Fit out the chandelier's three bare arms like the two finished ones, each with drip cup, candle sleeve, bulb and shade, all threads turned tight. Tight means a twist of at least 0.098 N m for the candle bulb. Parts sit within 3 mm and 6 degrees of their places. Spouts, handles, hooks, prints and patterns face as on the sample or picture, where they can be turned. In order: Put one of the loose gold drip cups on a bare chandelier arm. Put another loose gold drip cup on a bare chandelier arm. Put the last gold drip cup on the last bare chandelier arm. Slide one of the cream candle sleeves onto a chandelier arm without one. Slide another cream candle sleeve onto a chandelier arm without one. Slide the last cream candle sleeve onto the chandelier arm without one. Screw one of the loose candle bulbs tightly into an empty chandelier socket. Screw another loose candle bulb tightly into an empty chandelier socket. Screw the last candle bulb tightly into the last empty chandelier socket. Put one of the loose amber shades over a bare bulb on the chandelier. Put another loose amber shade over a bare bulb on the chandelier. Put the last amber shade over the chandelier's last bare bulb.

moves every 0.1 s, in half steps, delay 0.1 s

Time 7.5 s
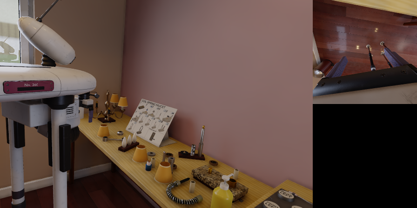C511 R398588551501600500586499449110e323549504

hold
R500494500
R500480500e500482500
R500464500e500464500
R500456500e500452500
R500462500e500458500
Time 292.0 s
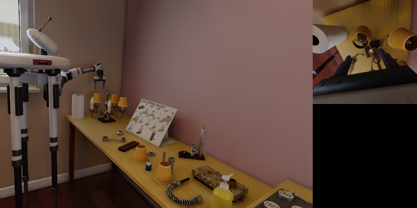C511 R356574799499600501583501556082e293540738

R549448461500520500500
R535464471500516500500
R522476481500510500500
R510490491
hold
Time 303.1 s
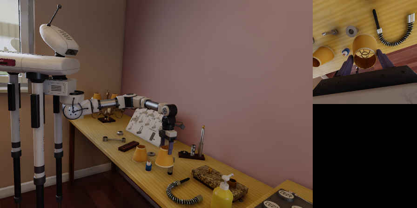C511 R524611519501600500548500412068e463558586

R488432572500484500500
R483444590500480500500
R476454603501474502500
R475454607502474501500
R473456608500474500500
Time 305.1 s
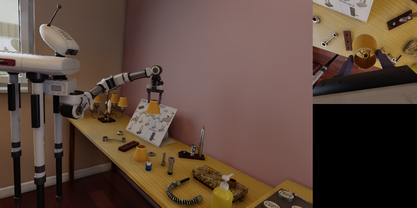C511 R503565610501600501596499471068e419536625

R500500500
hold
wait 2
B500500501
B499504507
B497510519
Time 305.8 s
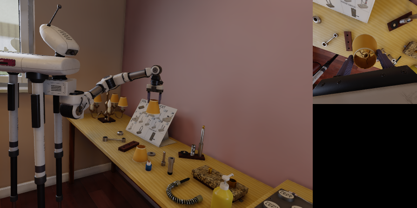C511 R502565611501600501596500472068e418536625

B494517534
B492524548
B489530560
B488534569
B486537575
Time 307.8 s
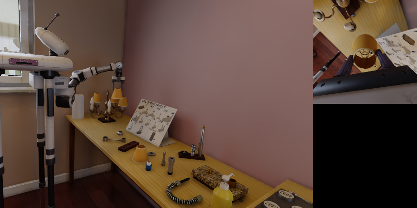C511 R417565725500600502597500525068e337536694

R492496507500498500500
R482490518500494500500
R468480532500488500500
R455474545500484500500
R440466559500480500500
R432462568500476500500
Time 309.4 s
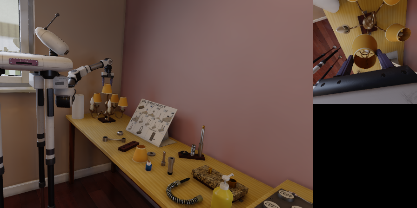C511 R385562756500600500581500559068e329536693

R499518498
hold
R502500499
hold
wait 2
R506502492
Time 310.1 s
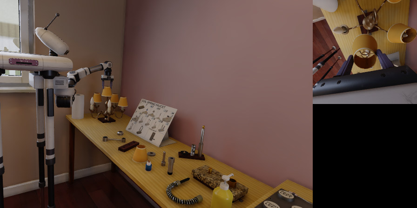C511 R385567756500600500581500559068e327538694

R514506483
R526512469
R534518459
R538522453500498500500
R537526454
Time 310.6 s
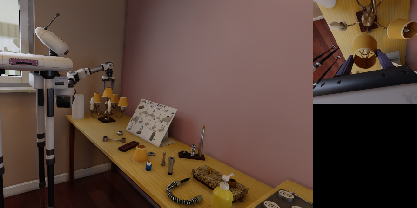C511 R390569751500600501581500559068e326539694

R527536465
R517546478500500500500
R508554491
R504558499
R500556500
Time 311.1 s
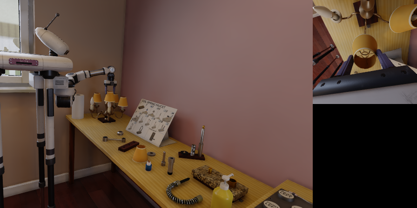C511 R396579744499600501580500560068e323543695

R498552501
R498544501
R500538500
R501530502
R500528500
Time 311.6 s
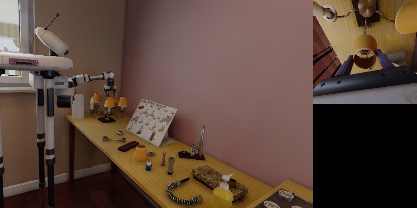C511 R396591744500600501580500559068e320549696

R500528500
R502526499
R502528499
R502532499
hold
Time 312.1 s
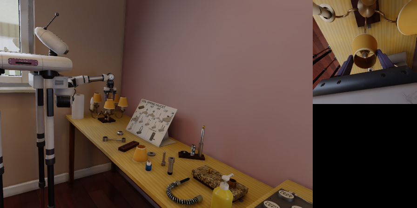C511 R396594744500600502580499560068e320551696

hold
R501524498
R501518498498500501507
R501512498
R501506498498500501513
hold
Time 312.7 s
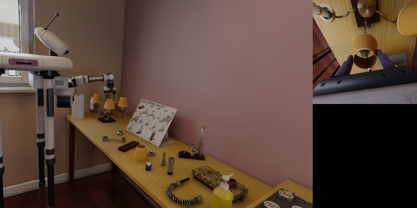C511 R396594744500600502580499560069e320551696

hold
R500500500
R500496500
hold
hold
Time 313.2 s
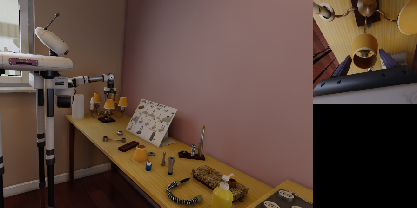C511 R396595744500600502580499560082e320551696

hold
R500488500
R501472498
R505454490500502500500
R510446478500504500500
R523452456500506500500
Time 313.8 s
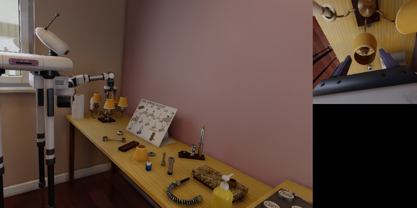C511 R396590743500600501580499559082e320548696

R535466434500510500500
R544490414498512501500
R549508404498514501500
R552522399500514500500
R554528399500514500500
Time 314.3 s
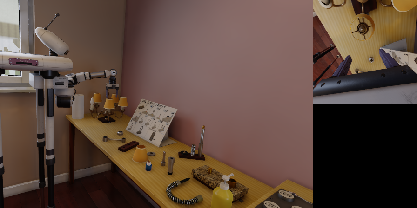C511 R405583726500600501585500552082e322544695

R551530397498514501500
R552530399498514501500
R552530399500514500500
R552530399500514500500
R552528399498514501500
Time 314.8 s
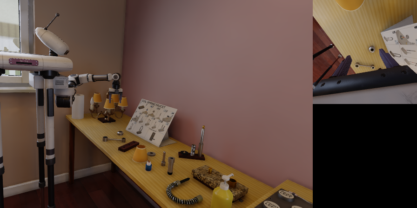C511 R418590701500600502591499542082e329545697

R552528399498514501500
R554530399498514499500
R552530399499516498500
R552528401500516500500
R552528401500514500500
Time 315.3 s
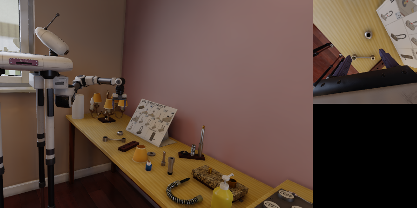C511 R432597676500600501595499530082e344546698

R554528399500514500500
R554530399499514498500
R552528399498514499500
R552528399498514501500
R552528401500514500500
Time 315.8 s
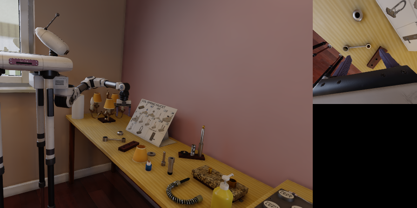C511 R445605650500600501598499518082e367546695

R554528399499514498500
R554528399499514498500
R554528399498516501500
R554528401500514500500
R554528401499514498500
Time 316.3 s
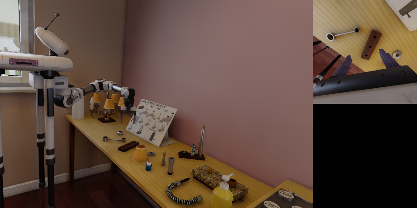C511 R458612625500600501600500505082e391549685

R552526399499514498500
R552526399498514499500
R554528399498514499500
R554528399499514498500
R554528399500516500500
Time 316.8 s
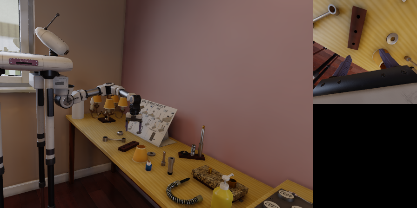C511 R472619600500600500600500493082e412553667

R552526401499514498500
R549526411499514498500
R542526421499512498500
R530522445
R518516468499506498500
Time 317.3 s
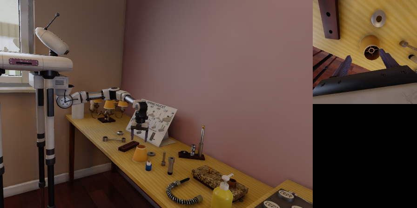C511 R484626577500600501598500481082e426559646

R509508487
hold
hold
hold
R503504503
R507512504
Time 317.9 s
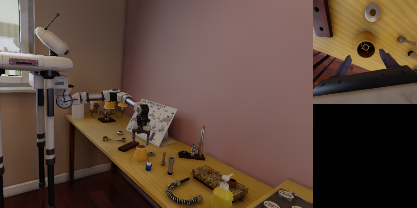C511 R486628572501600501598499478082e428561641

R510526505499498502500
R507536504
R505542503
R502538501
R500528500
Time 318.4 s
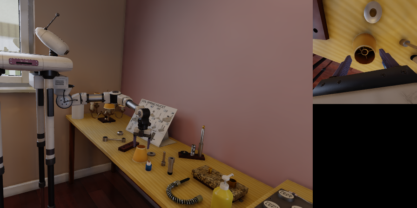C511 R488636573500600500598500479082e428565641

R500516500
R500508500
hold
hold
R500500500499500498497
hold
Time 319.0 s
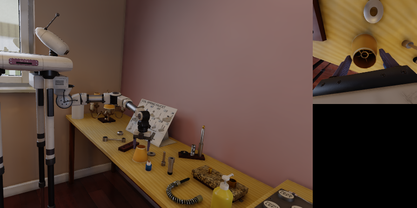C511 R488639574500600500598500479082e429567641

R500500500500500500500
hold
R500500500500500500497
hold
R500500500500500500497
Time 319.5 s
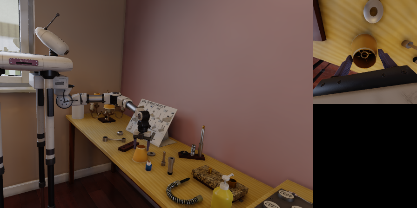C511 R488639573500600500598500479076e429567641

hold
R500500500500500500497
hold
R500500500500500500497
hold
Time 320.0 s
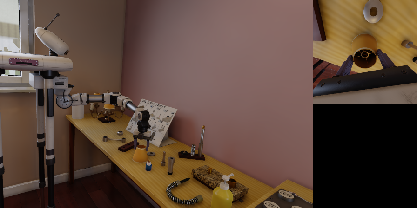C511 R488639573501600500598499479070e429567641

R500500500500500500497
R500500500500500500497
R500500500500500500497
R500500500500500500497
R500500500500500500497
hold
R498494501500500500497
R495484504
R488470516500498500500
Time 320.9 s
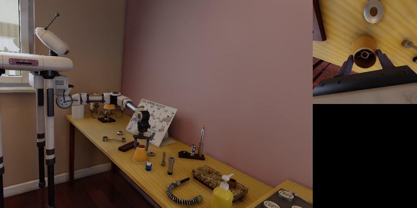C511 R488638574501600500598499479067e429566641

R475460534500496500500
R460454555500494500500
R447454574501492502500
R437458585501490502500
R432460589501490502500
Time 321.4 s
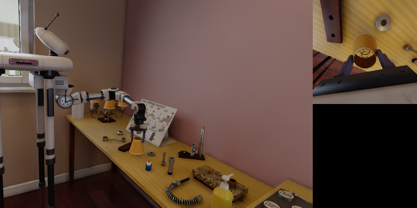C511 R479628586500600500599500484067e423560653

R431462591500490500500
R431460591501488502500
R431462591501488502500
R432462589501488502500
R433462591501490502500
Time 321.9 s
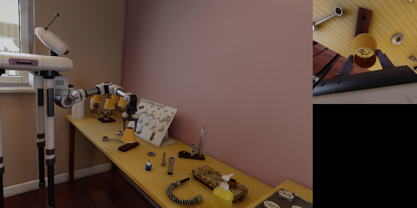C511 R462618608501600500600499493067e405552674

R433460591501490502500
R431460591501490502500
R433460591501488502500
R433462591501488502500
R432462589501490502500
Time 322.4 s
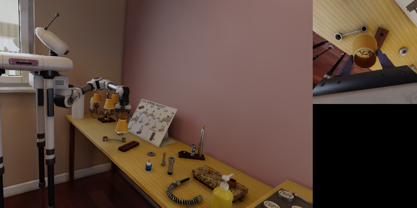C511 R445608630500600500600500503067e380546690

R432460589501490502500
R432460589501490502500
R435460590502488499500
R435462590501488502500
R434460588501490502500
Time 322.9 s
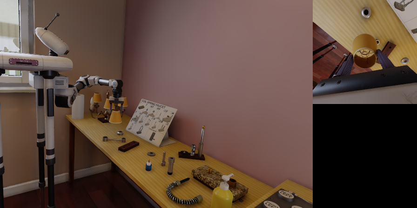C511 R428598653501600500599499512067e352544697

R432460589501490502500
R432460589500490500500
R435460590500488500500
R435460590501488502500
R434460588501490502500
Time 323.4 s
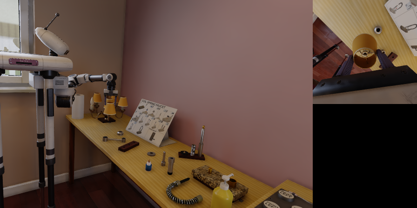C511 R411588675500600499598500521067e327545696

R434460588501490502500e429494477
R434460588501488502500e429468464
R435460590502488501500e437464462
R435460590502490499500e447480470
R435462590500490500500
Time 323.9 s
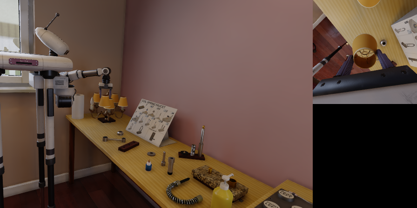C511 R395578698499600500595500530067e309542690

R435464590500490500500
R433468591501488502500
R433472592501488502500e477482480
R431478593500488500500e480470475
R432482595502490499500e486478481
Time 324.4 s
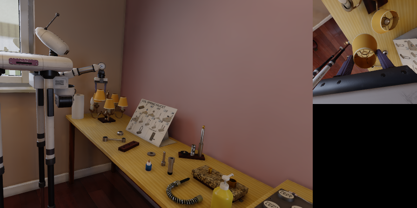C511 R377570721499600499592501539067e301541685

R430486595502490499500
R430490595502490501500
R430494595501490502500
R431496597502488501500
R432498597502488499500
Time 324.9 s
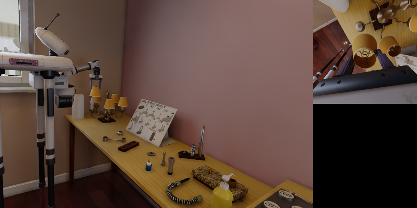C511 R359567744499600499588501547067e300539684

R431498597502490499500
R433498592500490500500
R440498586501490502500
R454500570502492501500
R468500549
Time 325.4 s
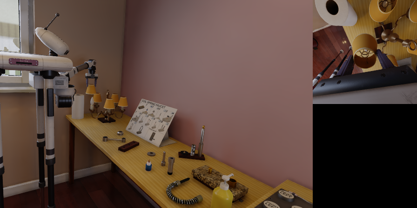C511 R342567766499600498583501555067e308539688

R483500528502498501500
R493500512
hold
hold
R502498499
hold
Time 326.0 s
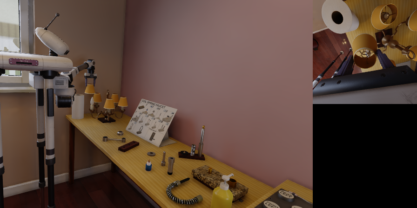C511 R339567771499600499583501556067e314539691

hold
R502500499
hold
R502500499
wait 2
R506504492
R513508482
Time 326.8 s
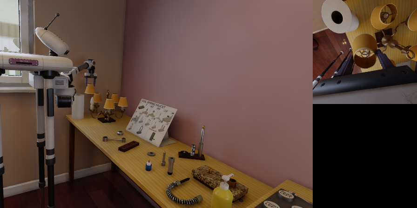C511 R339567771499600500583501556067e314539691

R524512468
R531516456
R537522448
R535526450499500498500
R529534462
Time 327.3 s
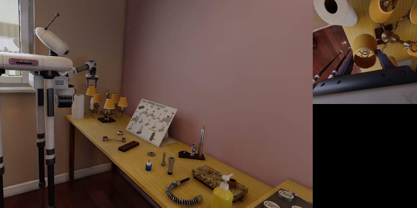C511 R345570763499600500583501556067e306541688

R518544476
R509554487
R503558495
R500558500
R499554502
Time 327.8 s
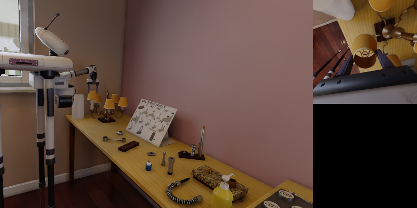C511 R350581757499600500583500556067e299546686

R500546500
R500536500
R500530500
R500528500
R500528500
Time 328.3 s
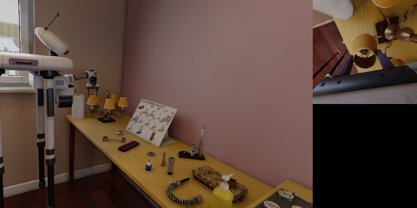C511 R350592757499600500583500556067e297552687

R500526500
R502526499
R502530499
hold
hold
R502524499
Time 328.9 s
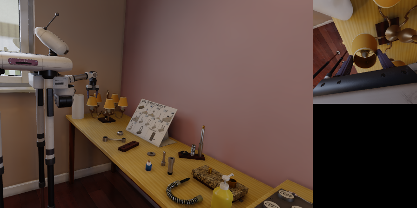C511 R350594757500600501583499556069e296553686

R502518499496500501507
R504512499
R504506499498500501513
hold
hold
R498496499
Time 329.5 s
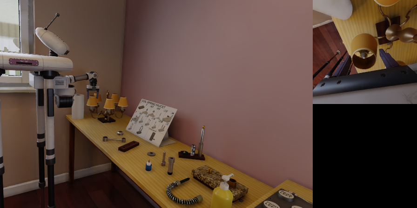C511 R350595757499600500583500556082e296553687

hold
hold
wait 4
R498500501
hold
hold
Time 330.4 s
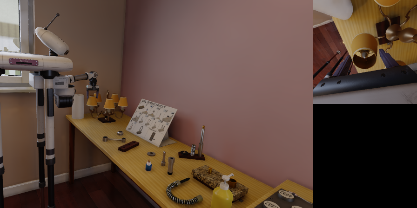C511 R350595757499600500583500556082e296553686

hold
R500486500
R501470498500500500508
R501442489
R500424479
R497412461
